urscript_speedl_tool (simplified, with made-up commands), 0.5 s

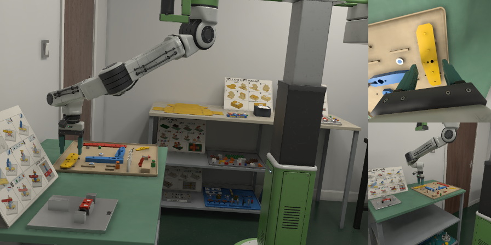R -436 471 1590, 0 100 0, -100 0 -6, 62. Base. Camera 528, 1 20 98, 100 -7 0

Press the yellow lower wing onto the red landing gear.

speedl(in_tool([-0.002, 0.000, 0.060, 0.00, 0.00, -0.02]), a=5)
rq_move(87)
set_base([0.000, 0.000, 0.000])
